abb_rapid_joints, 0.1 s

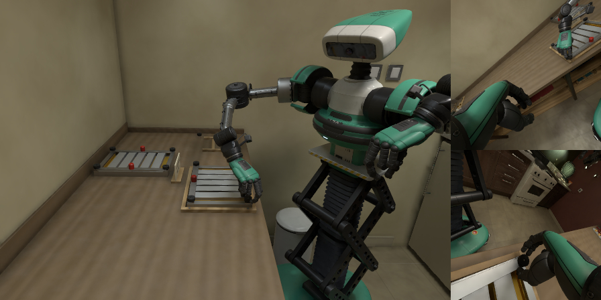R joints 84 45 -97 99 114 -55 -63, 420 -63 49, 0 1 -100, -24 97 1, 33, tips 15 23 124, 24 71 125, 6 70 125, -10 40 66, -21 39 59. L joints 70 115 -46 136 114 -62 -2, 327 310 285, -1 0 -100, -88 48 1, 16, tips 15 -31 125, 23 -61 126, 7 -62 126, -10 -40 66, -21 -39 59. Torso joints 302. Base. Camera 944 625 573, -49 -79 -38, -86 52 3
T_ROB_R: MoveAbsJ [83.8,45.2,-97.0,98.7,114.4,-55.3,-63.1], vmax, fine, tool0;
T_ROB_R: g_MoveTo 32.8;
T_ROB_R: Set_thumb [14.8,22.7,124.2];
T_ROB_R: Set_index [24.0,70.7,125.3];
T_ROB_R: Set_middle [6.3,70.2,125.4];
T_ROB_R: Set_ring [-9.6,40.2,65.6];
T_ROB_R: Set_little [-20.9,39.1,59.5];
T_ROB_L: MoveAbsJ [70.1,114.5,-45.9,136.2,114.3,-61.6,-1.7], vmax, fine, tool0;
T_ROB_L: g_MoveTo 15.6;
T_ROB_L: Set_thumb [15.5,-31.2,124.8];
T_ROB_L: Set_index [23.3,-61.5,125.7];
T_ROB_L: Set_middle [6.7,-62.0,125.6];
T_ROB_L: Set_ring [-10.0,-40.1,65.9];
T_ROB_L: Set_little [-21.5,-39.2,59.1];
Set_torso [302.5];
Set_base [0.0,0.0,0.0];

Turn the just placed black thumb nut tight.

T_ROB_R: MoveAbsJ [83.9,45.8,-97.3,99.6,113.6,-54.0,-61.1], vmax, fine, tool0;
T_ROB_R: g_MoveTo 23.6;
T_ROB_R: Set_thumb [14.8,27.2,124.2];
T_ROB_R: Set_index [24.0,65.7,125.3];
T_ROB_R: Set_middle [6.4,65.6,124.8];
T_ROB_R: Set_ring [-9.7,40.2,65.5];
T_ROB_R: Set_little [-21.1,39.3,59.2];
T_ROB_L: g_MoveTo 15.7;
T_ROB_L: Set_thumb [15.3,-31.4,125.0];
T_ROB_L: Set_middle [6.7,-62.0,125.7];
T_ROB_L: Set_ring [-10.0,-40.0,65.9];
T_ROB_L: Set_little [-21.2,-39.2,58.5];
